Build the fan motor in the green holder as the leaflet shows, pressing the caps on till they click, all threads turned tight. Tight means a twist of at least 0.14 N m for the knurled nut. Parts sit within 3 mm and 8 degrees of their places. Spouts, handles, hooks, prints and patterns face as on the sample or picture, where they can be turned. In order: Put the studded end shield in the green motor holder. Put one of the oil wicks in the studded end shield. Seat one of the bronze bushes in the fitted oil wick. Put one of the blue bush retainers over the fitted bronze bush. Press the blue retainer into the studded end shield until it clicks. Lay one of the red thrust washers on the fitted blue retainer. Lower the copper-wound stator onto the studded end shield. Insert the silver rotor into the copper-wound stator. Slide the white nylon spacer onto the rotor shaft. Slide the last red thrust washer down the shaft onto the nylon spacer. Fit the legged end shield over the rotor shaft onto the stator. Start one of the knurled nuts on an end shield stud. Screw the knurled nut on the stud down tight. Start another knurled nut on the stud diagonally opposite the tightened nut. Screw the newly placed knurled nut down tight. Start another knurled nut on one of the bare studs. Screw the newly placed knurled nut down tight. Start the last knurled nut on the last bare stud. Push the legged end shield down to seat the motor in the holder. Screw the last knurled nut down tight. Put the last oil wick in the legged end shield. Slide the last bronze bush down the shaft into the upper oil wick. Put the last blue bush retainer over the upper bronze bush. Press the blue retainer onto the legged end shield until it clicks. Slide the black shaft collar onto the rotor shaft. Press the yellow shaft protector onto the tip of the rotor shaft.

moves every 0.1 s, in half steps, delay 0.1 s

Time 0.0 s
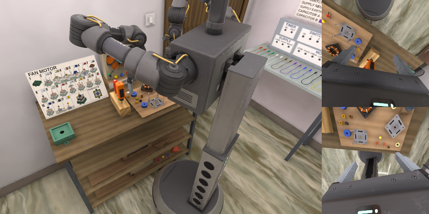C542 R522667528500600500561500579110e539551565 L474674478500600500439500421110e429582445

hold
B500500496
B500500484
B500500468
R504500503 B500500453
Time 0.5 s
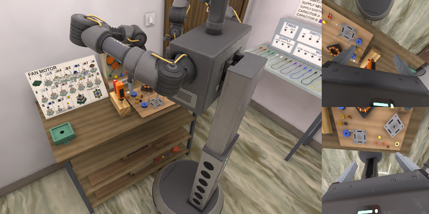C542 R525667529500600500564500577110e545551566 L475674481500600500436500423110e429582450

L504500505 B500500441
B500500432
R503500501 L504498503 B500500426
B500500424
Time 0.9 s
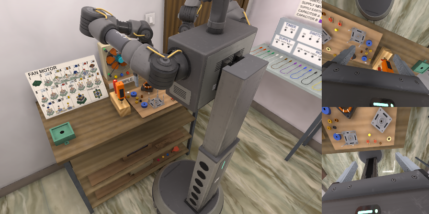C542 R541667535500600500576500566110e562551567 L483674495500600500424500434110e431582468

B500500428
B500500433
B500500442
B500500454
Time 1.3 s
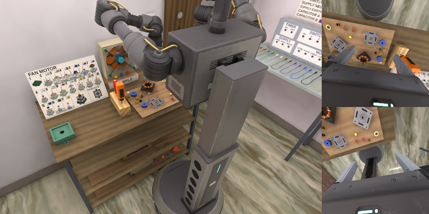C542 R563667537500600500588500547110e594551564 L498674512500600500412500453110e443582500

B500500470
L496500497 B500500486
R495500498 L494500496 B499500493
B496500490
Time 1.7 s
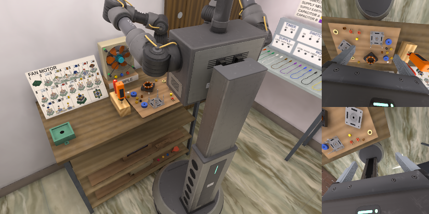C542 R568667537500600500591500542110e601551561 L502674515500600500409500458110e446582507

B493500480
R504498498 B490500469
R508498498 L508498498 B487500459
B484501451
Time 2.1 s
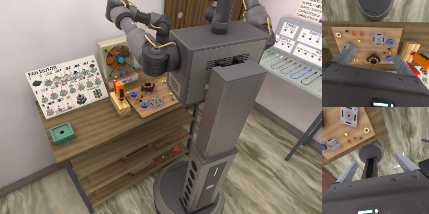C542 R577667533500600500594500534110e612551554 L509674516500600500406500466110e453582512

L504500498 B481501443
B479501437
B477501432
R501500497 L502498499 B475502425
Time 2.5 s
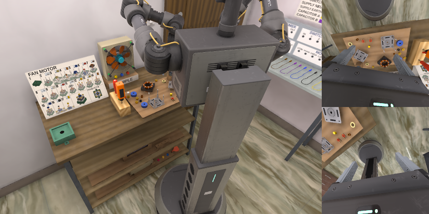C542 R594667523500600500598500520110e628551542 L524674517500600500402500480110e466582520

B473502420
B473502418
B472502417
L497500499 B472502415
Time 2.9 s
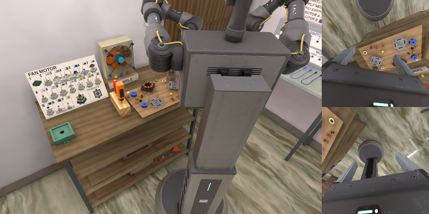C542 R618667500500600500600500494110e658551506 L550674512500600500400500507110e497582531

R497498499 B471502415
B472502417
B473502420
B475502423
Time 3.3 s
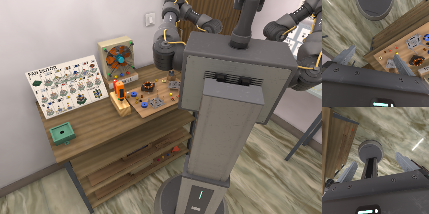C542 R633667477500600500596500473110e672551479 L568674504500600500404500528110e517582533

R498500501 B476502427
B478502434
B480502442
B483501449
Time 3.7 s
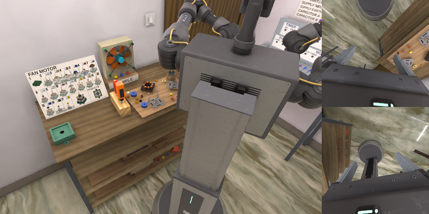C542 R642667452500600500588500453110e681551445 L585674492500600500412500547110e542582531

B485501457
L497500504 B488501465
R500500504 B491501474
B495501484
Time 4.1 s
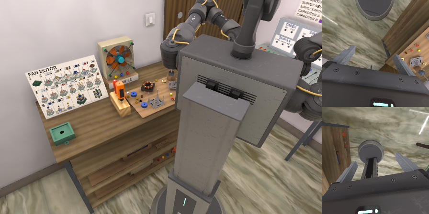C542 R645667437500600500582500443110e683551423 L592674483500600500418500557110e556582527

R497500504
L499502503
hold
hold
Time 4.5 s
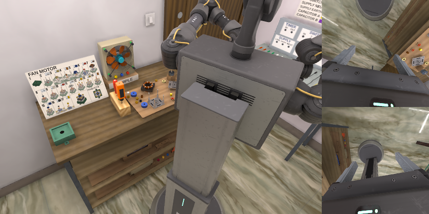C542 R645667435500600500581500442110e682551419 L593674482500600500419500559110e559582526

hold
hold
B500500500
L499500498497498499500
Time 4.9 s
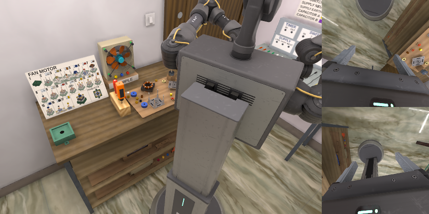C542 R645667435500600500581500442110e682551419 L593674482500600500419500559110e559582526

L500502496493494499500
L500504491490490498500e483524515
L498504487485486496500e470534521
L498502486480480496500e459544526
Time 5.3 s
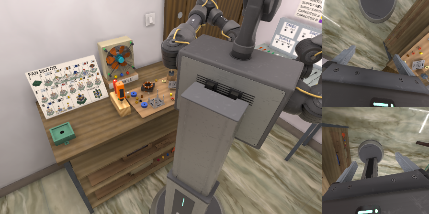C542 R645667435500600500581500442110e682551419 L593675481501600495416504554110e557584528

L498502486476476496500e450550529
L497502488473472495500e439560530
L496502491471468494500e429564528
L493500495469464495500e420572528
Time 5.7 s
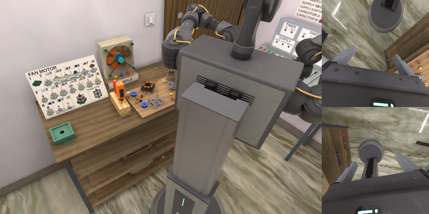C542 R645667435500600500581500442110e682551419 L593675478508597476407516533110e543598535

L490500503467458496500e408576522
L484502512463454498500e394582516
L478498524464450500500e379578507
L467500534465448501500e374574496
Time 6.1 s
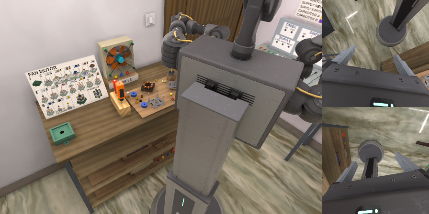C542 R645667435500600500581500442110e682551419 L591675479519589459402521502110e528610538

L456504543468444502500e364564486
L446508553469442504500e356554474
L433508563472440507500e350542461
L419508570476440510500e352526451
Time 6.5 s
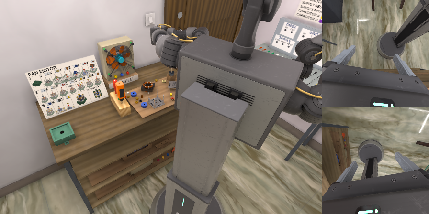C542 R645667435500600500581500442110e682551419 L579676491538578451412513453110e492625534

L404508573479440512500e357508443
L391508573483440515500e360482436
L378502574487442520500e369462432
L371494569490446520500e381442429
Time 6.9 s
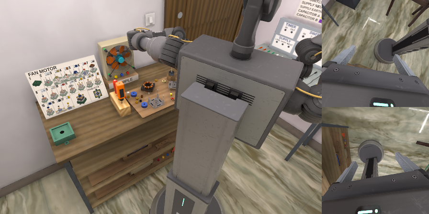C542 R645667435500600500581500442110e682551419 L557678507549577460440497420110e463623521

L369484563493448523500e398426432
L371472560499454525500e417410434
L375462554501458526500
L384452549504462527500e452388443
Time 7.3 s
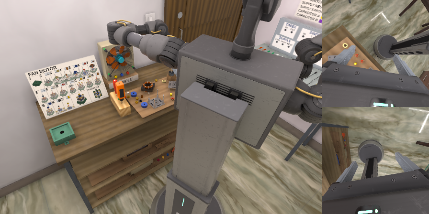C542 R645667435500600500581500442110e682551419 L529672520547585475472487405110e444604506

L397442543505468529500e474384455
L410436539508474530500e497380466
L428434535509480529500e508382471
L447432532509484527500e524386480
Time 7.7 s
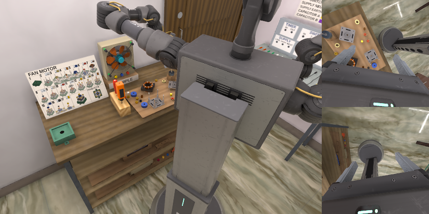C542 R645667435500600500581500442110e682551419 L512661527534593486493488401110e440585499

L462432527509488527500e536392487
L478436524508492525500e543402493
L490442520509494522500e549414496
L500448518507498519500e551424500
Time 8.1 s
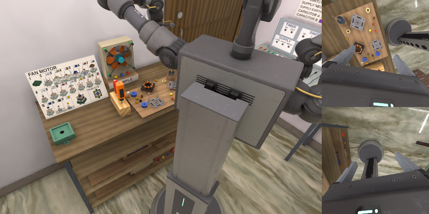C542 R645667435500600500581500442110e682551419 L504646533515599495503495400110e450559496

L507456514506500517500e552434502
L510464511505500515500
L512472507504500513500
L512478507503502510500
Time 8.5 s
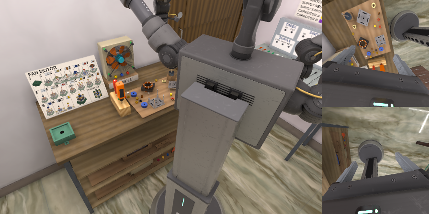C542 R645667435500600500581500442110e682551419 L506639536505600499504499400110e458549496

L511484504501502506500
L508490503500502504500
hold
hold
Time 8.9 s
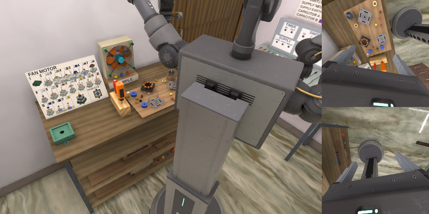C542 R645667435500600500581500442110e682551419 L508636537500600500502500400110e464543497

hold
hold
hold
R500504500 L500504500
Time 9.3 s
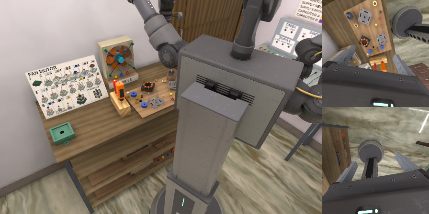C542 R645667435500600500581500442110e682551419 L508636537500600500502500400110e464544497

R500514500e500514500 L500514500e501512497
R500526500e499526498 L500526500e501526497
R500536500e499538498 L502536499e500538496
R500544500e501544502 L502544499e500544500
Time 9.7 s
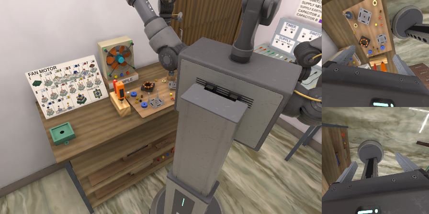C542 R645671435500600500581500442110e682554419 L508640537500600500502500400110e464546497

R500556500e503554507 L499554498e497550504
R500552500e503552505 L500552500e497548504
R500548500e502548504 L500550500e499546503
R500542500e500542500 L500542500e500542500
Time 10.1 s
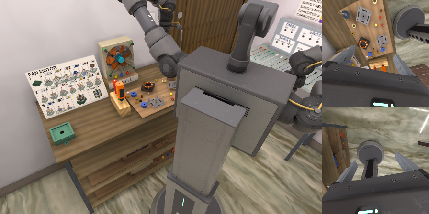C542 R645683435500600500581500442110e683567420 L508652537500600500502500400110e464558498

R501542497e500542500 L500540500e499542498
R501542497e500542500 L500540500e499542498
R500542500e500542500 L500542500e499542498
R501542502e500542500 L500542500e499542498
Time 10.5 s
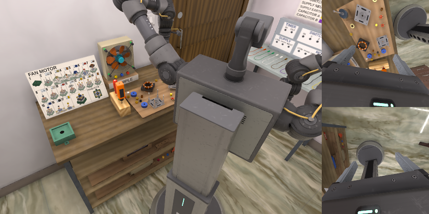C542 R645692435500600500581500442110e683576420 L508661537500600500502500400110e464567498

R500540500e499540498 L500540500e499540498
R499542498e500542500 L499542498e499542498
R500542500e500544500 L501542497e500542500
R500542500e500542500 L502542499e500542500
